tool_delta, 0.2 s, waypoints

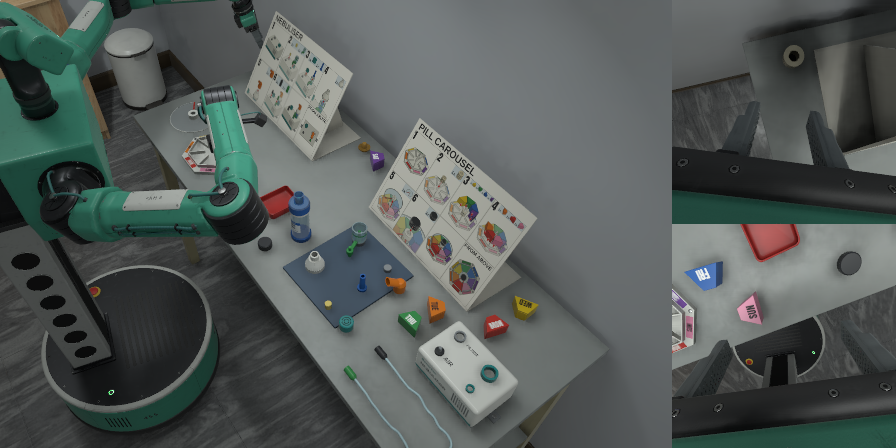R -262 1037 1077, 0 100 1, 39 1 -92, 110. L -257 1108 1788, 32 95 6, 22 -2 -98, 48. Base. Camera 1239, 1 76 65, 100 -1 0

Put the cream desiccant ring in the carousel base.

R500500500500500500500 L523490543501501500500 B500500500
